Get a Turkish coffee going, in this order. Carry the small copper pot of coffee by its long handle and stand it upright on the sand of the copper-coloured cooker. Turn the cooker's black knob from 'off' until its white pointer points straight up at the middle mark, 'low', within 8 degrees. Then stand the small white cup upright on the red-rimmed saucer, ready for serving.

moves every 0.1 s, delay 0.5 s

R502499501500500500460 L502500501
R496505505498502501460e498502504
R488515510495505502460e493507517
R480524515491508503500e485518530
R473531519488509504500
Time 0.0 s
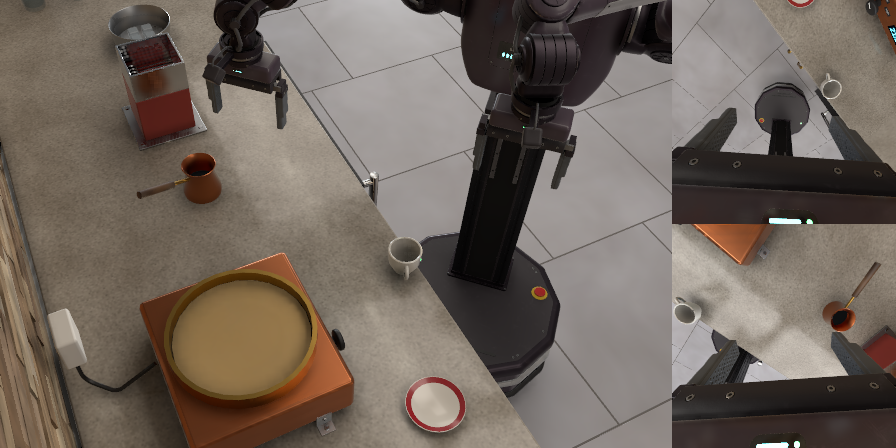C549 R464714498500600500406500534110e494638568 L571703453500600500406500534110e640632488

R469534521486509504460
R469534519486509505468
R471533517486508505500e490541539
R473532514486507505500e499528533
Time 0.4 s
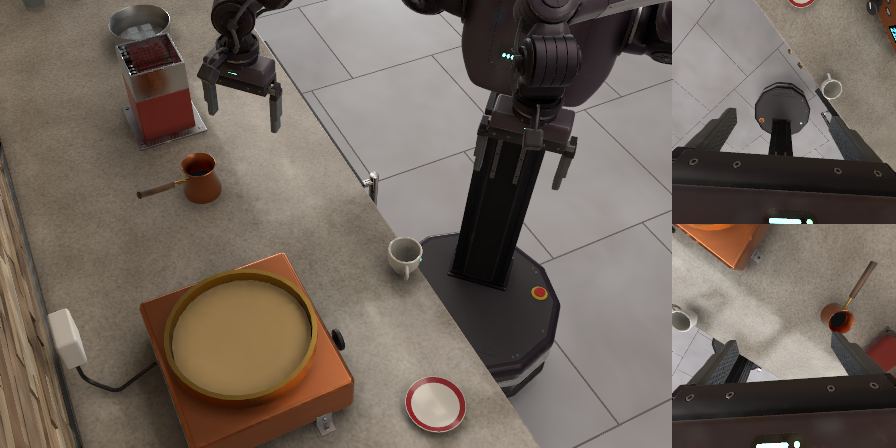C549 R461718500498600495408500539110e493640572 L571703453500600500406500534110e640632488

R474531513486506505500e507509526
R470533516485506505500e510502522
R466534518483506505500
R467532517483505505500
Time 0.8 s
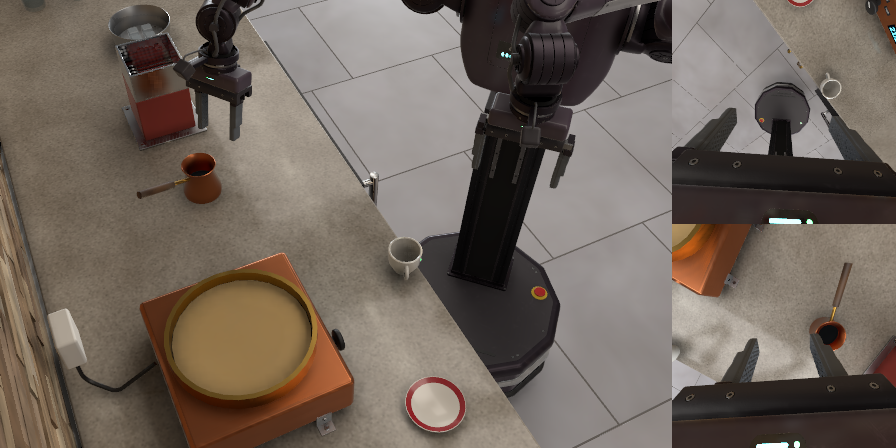C549 R446734509490596475414504551057e484657592 L570703454500600500406500534110e640632488

R470528515485503505500
R478520512488502503500
R487511508492502502500
R494503504
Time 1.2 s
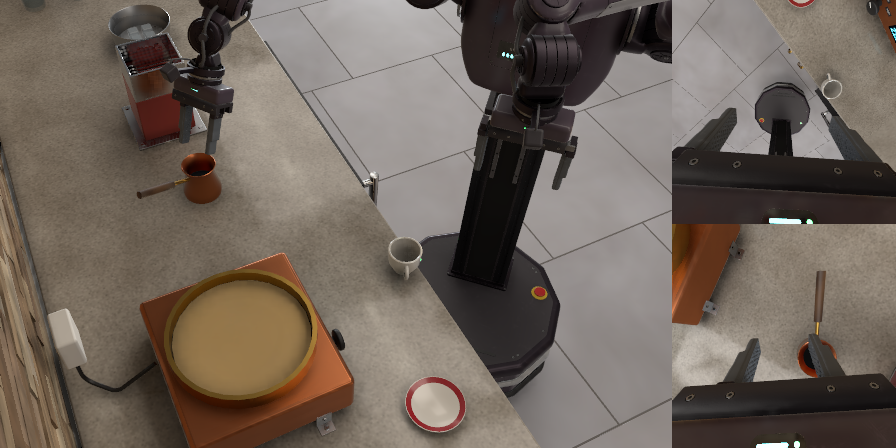C549 R434749514481588456419511557057e486663605 L571703453500600500406500534110e640632488

R499499502
R501498502500500501500
R501499502
hold
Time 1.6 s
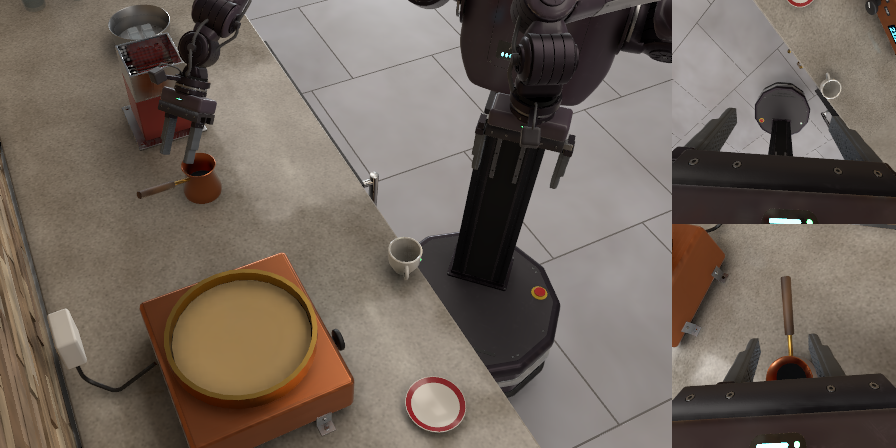C549 R422760520475576440421519558057e487668609 L570703454500600500406500534110e640632488

hold
hold
R502498500
R503497501
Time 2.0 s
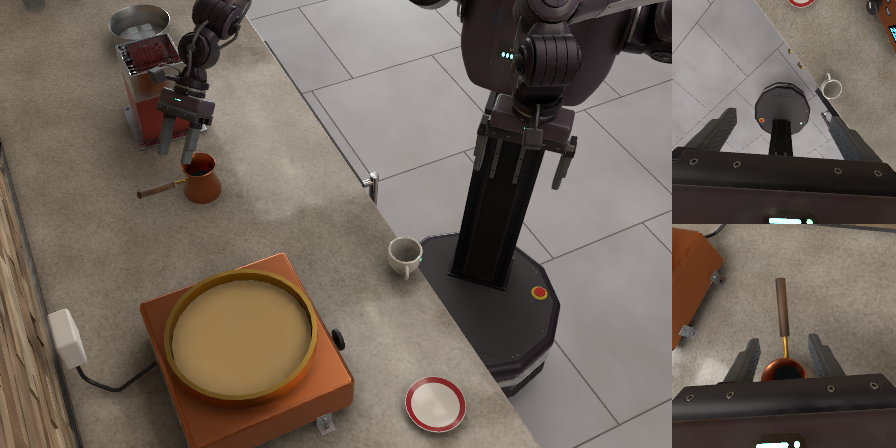C549 R421761520473575439421519558057e487669609 L571703453500600500406500534110e640632488

L502499501
hold
hold
hold
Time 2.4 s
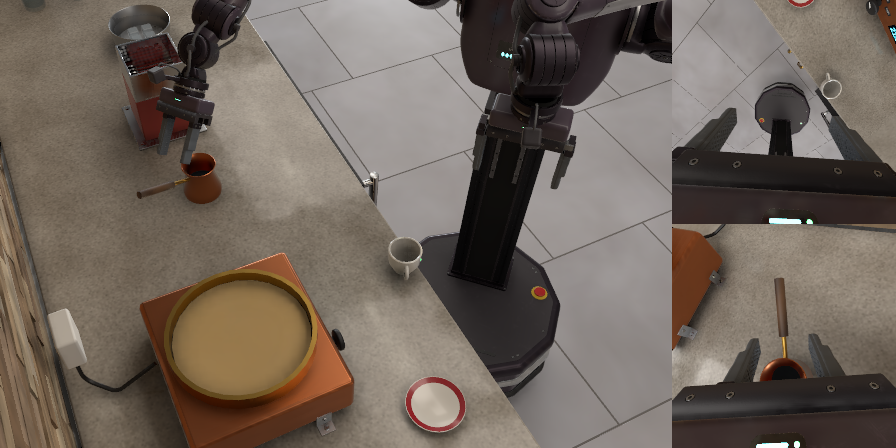C549 R421761520473575439421519558057e487669609 L571703453500600500406500534110e640632488

R499506494
R496514488
R494520484
R493522483
R495520484
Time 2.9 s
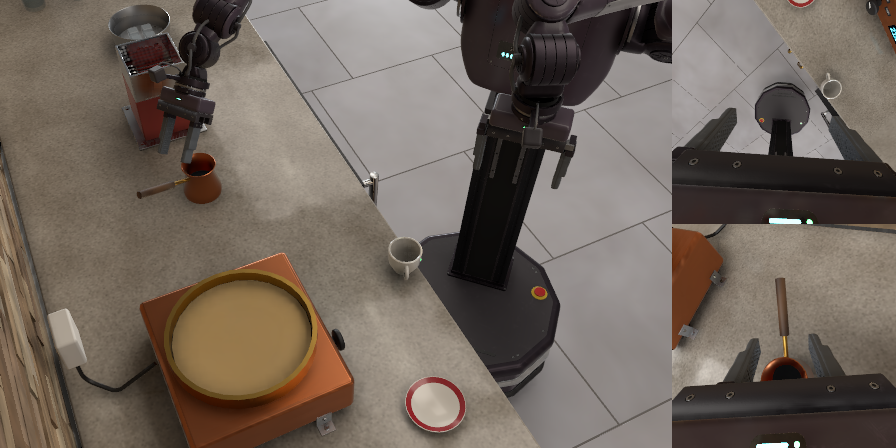C549 R421760520473575439421519558057e487668609 L571703453500600500406500534110e640632488

R496516487
R497510491
R499506495
R500502498
